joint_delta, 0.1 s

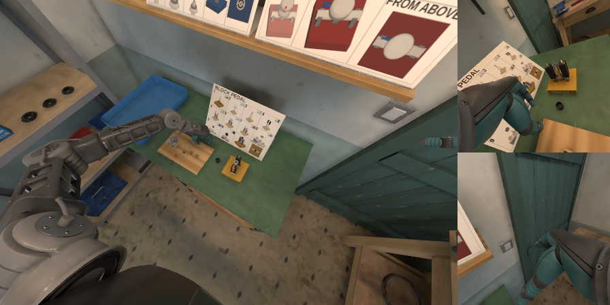R joints 113 61 -84 121 -115 98 -56, 539 -258 612, 49 29 -82, 50 -87 0, 96, tips 15 -12 123, 21 106 124, 4 106 125, -13 107 122. L joints 17 65 -36 97 88 -47 -39, 488 344 156, -2 -2 -100, -66 75 -1, 22, tips 15 -21 124, 15 -73 126, 7 -43 74, -10 -40 66. Torso joints 522. Base. Head 31 64. Camera 213 31 845, 38 22 -90, 51 -86 0

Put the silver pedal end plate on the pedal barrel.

R500499500500500501500500 L422566524498503600578501t500500501i500500500m500500500r500500499 B500500500
